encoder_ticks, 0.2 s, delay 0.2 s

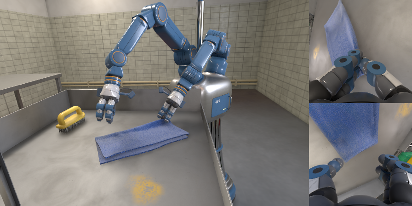R joints 72 28 -4 84 25 23 -64, 220 -772 1025, 31 -40 -86, 74 -46 48, 70, tips 0 -47 116, 15 45 117, -15 45 118. L joints -62 88 7 56 24 15 -7, 250 -531 967, -2 -71 -70, -70 51 -50, 0, tips 0 4 116, 17 -5 118, -20 -10 120. Torso joints 253. Camera 812 -989 1275, -77 56 -32, 60 80 -4
2872,2363,1999,3001,2335,2310,1323,70,0,-47,116,15,45,117,-15,45,118,1340,3050,2126,2687,2321,2220,1970,0,0,4,116,17,-5,118,-20,-10,120,253

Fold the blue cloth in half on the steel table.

2814,2386,1963,2966,2379,2371,1505,71,0,-47,116,15,46,117,-15,46,118,1340,3049,2126,2688,2321,2220,1970,0,0,-5,110,15,2,114,-15,3,115,253
